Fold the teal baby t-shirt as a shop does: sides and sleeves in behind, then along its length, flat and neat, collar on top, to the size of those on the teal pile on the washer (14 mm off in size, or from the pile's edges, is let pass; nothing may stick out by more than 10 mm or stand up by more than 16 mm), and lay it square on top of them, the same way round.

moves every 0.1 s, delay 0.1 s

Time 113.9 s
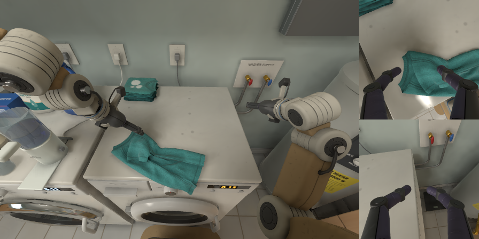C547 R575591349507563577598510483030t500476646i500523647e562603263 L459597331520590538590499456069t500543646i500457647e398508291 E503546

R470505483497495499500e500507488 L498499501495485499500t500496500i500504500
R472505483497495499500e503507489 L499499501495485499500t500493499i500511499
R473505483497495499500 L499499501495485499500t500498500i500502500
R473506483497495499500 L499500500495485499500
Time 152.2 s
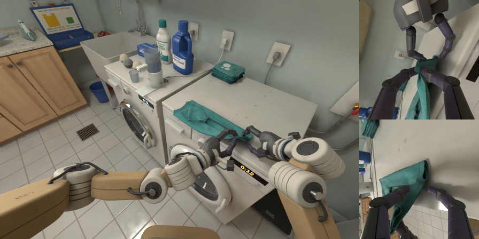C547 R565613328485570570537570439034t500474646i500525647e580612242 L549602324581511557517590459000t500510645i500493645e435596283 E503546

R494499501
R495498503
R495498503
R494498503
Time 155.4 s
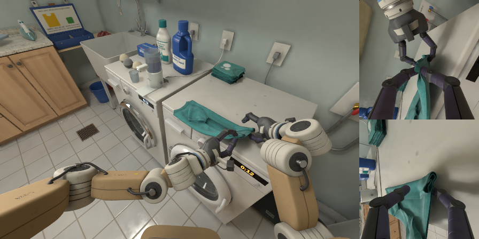C547 R569609342488568572536571439034t500474646i500525647e571609254 L549602324581511557517589459000t500510645i500493645e435596283 E503546

hold
hold
R500499501t500503500i500498500
R501500503t500504499i500494499
R501500503t500504500i500496500
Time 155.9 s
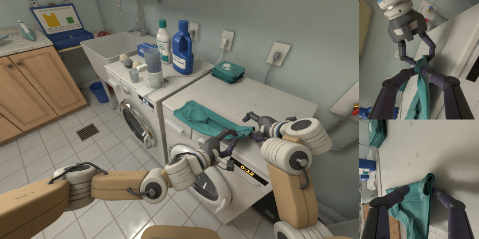C547 R569609342489568573536571439033t500475646i500524647e570608254 L549602324581511557517590459000t500510645i500493645e435596283 E503546

R502500502t500504499i500495499
R502500501t500504500i500497500
R501501500t500503499i500495498
R501500498t500503500i500497500
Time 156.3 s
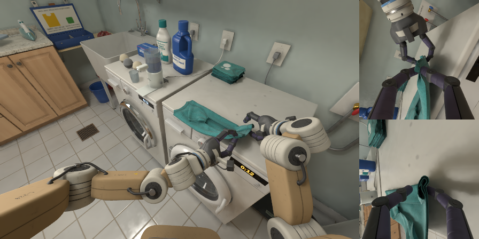C547 R571610344488568572536571439021t500481646i500519646e566608255 L549602324581511557517590459000t500510645i500493645e435596283 E503546

R500500497i500496499
R500500497t500506498i500491497
R499500497t500504501i500497501
R499499497
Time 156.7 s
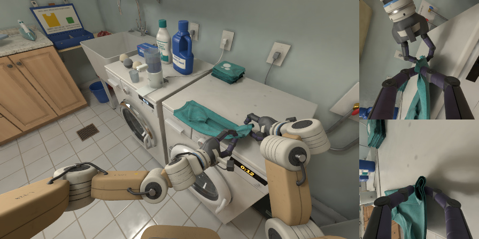C547 R571611343489568573536571440013t500484645i500513645e565608255 L549602324581511557517590459000t500510645i500493645e435596283 E503546

Rt500502501i500500502
R500499498t500505500i500497501
Rt500505500i500496500
Rt500505500i500495500
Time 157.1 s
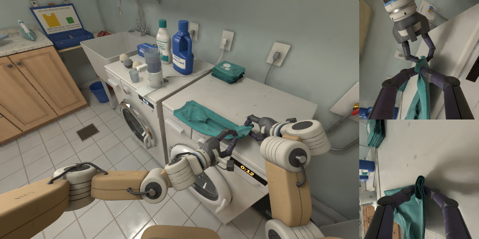C547 R571611343489568573536571439007t500488646i500512647e565608254 L549602324581511557517590459000t500510645i500493645e435596283 E503546

Rt500505500i500494500
Rt500506499
Rt500507499i500492499
Rt500507497i500490496
Rt500513494i500480491
Rt500519490i500472485
Ri500472485
Rt500519490
hold
R498493500501500498500 L498498499498499497500
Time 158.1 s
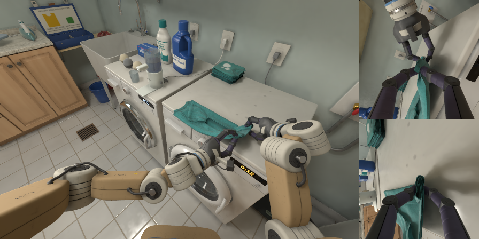C547 R571611343489568573536571439001t500492647i500509648e565608254 L549602324581511557517589459000t500510645i500493645e435596283 E503546

R496487500501498495500 L497497500495499493500
R495484500500497493500 L496495501493499490500
R495485501500497493500 L495495502493498489500
R494485502500497494500 L494495502493498488500
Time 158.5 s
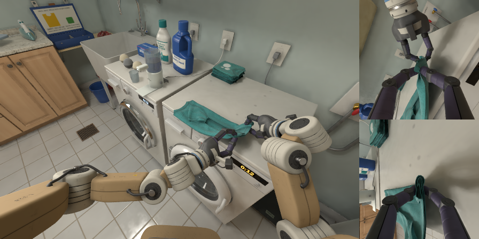C547 R570607343492569572543568440001t500492647i500509648e579607256 L548601324581507558527584452000t500510645i500493645e435598280 E503546

R493484502500496494500 L493495503493498489500
R493484502500496493500 L493495503493498489500
R493485502501497493500 L493494503494498489500
R492486503500497494500 L493494503493498488500
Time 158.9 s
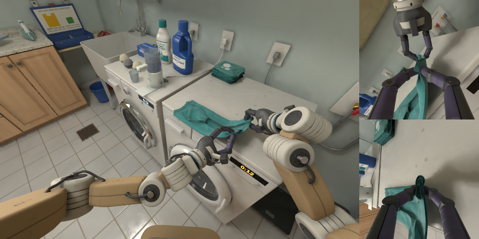C547 R568603345495569572551564442001t500492647i500509648e586604260 L546600326580501559539575446000t500510645i500493645e434600278 E503546

R492486503499497495500 L493493504492498488500
R492486504499497495500 L492493504492498488500e498502498
R492486504499498495500 L492493504492499488500e497502498
R490487505498498495500 L491492505491499488500
